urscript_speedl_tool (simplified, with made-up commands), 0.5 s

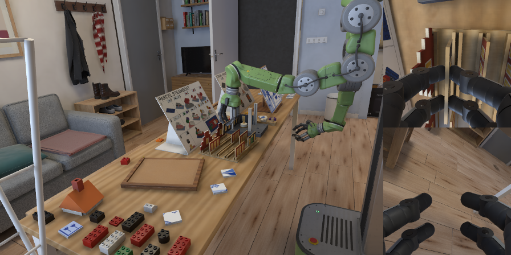R 634 642 1551, -67 42 62, 36 -55 76, 29, tips 18 -23 147, 18 22 147, -18 22 147, -18 -22 147. L 150 413 1201, -14 98 10, 80 17 -57, 0, tips 19 7 146, 18 -7 146, -18 -7 146, -18 7 146. Base. Camera 1278, -2 34 94, 100 7 0

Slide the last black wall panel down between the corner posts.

right: speedl(in_tool([0.000, 0.000, 0.000, 0.00, 0.00, 0.00]), a=5)
right: rq_move(195)
right: set_thumb([0.000, 0.000, 0.000])
right: set_index([0.000, 0.000, 0.000])
right: set_middle([0.000, 0.000, 0.000])
right: set_ring([0.000, 0.000, 0.000])
left: speedl(in_tool([0.076, -0.026, -0.194, -0.10, 0.09, 1.11]), a=5)
left: rq_move(255)
left: set_thumb([0.000, 0.000, 0.000])
left: set_index([0.000, 0.000, 0.000])
left: set_middle([0.000, 0.000, 0.000])
left: set_ring([0.000, 0.000, 0.000])
set_base([0.000, 0.000, 0.000])
